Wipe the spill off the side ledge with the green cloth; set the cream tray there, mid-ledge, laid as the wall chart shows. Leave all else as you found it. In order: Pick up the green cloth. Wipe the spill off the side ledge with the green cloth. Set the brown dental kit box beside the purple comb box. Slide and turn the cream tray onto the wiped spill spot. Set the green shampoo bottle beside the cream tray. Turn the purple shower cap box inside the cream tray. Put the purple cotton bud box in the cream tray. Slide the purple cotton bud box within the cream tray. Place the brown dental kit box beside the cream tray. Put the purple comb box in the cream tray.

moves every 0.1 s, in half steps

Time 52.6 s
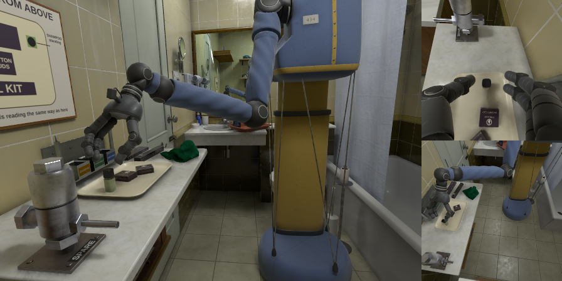C512 R428539398474578443405490530057t500456677i515535678m485535678e546528504

Rt500503500i500499500m500499500
Rt500504499i500495499m500495499
R503496502500498500500t500504500i500499500m500499500
R504504501500490500500
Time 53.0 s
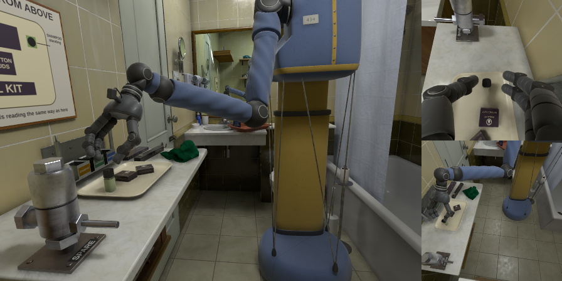C512 R428539398475578443405490528048t500462676i515532678m485532678e546527504

R505514496502482501500t500501500
R508524493503474502500t500505499i500497499m500496499
R506530495502468501500t500502500i500501500m500501500
R505536496499474494500
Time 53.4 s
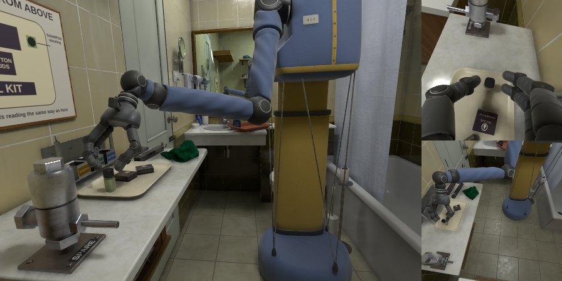C512 R429545396486579440401489509044t500465676i515532678m485532678e547523495

R504538498498484486500
R502534501499492484500
R500524503500494487500
R500510503498498493500
